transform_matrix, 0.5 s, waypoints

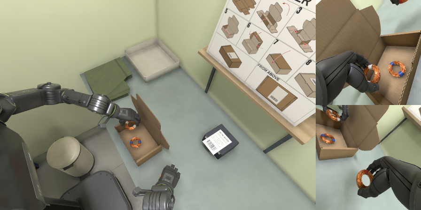R 462 -222 922, 3 1 -100, 85 52 3, 51, tips 12 8 105, 18 71 105, 3 71 105, -11 66 102, -23 66 92. L 470 78 901, 2 -1 -100, -86 51 -3, 50, tips 13 -8 105, 18 -71 106, 3 -71 105, -10 -65 102, -23 -67 92. Base. Camera 376 -316 1650, 30 46 -84, 82 -57 -2
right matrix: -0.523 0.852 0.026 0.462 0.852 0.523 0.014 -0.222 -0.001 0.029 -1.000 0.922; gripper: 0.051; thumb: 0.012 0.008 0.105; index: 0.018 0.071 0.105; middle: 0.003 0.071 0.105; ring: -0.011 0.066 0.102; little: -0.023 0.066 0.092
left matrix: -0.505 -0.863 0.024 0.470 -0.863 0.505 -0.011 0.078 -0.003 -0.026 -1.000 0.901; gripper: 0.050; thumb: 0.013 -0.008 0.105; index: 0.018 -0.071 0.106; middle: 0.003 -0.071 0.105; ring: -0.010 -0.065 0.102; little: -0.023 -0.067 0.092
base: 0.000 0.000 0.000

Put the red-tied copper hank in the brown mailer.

right matrix: -0.523 0.852 0.026 0.462 0.852 0.523 0.013 -0.222 -0.002 0.029 -1.000 0.922; gripper: 0.036; thumb: 0.014 0.026 0.103; index: 0.017 0.060 0.105; middle: 0.003 0.065 0.104; ring: -0.011 0.065 0.102; little: -0.023 0.067 0.092
left matrix: -0.513 -0.858 0.022 0.471 -0.859 0.513 -0.011 0.077 -0.002 -0.024 -1.000 0.826; gripper: 0.036; thumb: 0.013 -0.028 0.102; index: 0.017 -0.061 0.105; middle: 0.003 -0.062 0.103; ring: -0.011 -0.063 0.102; little: -0.023 -0.068 0.092
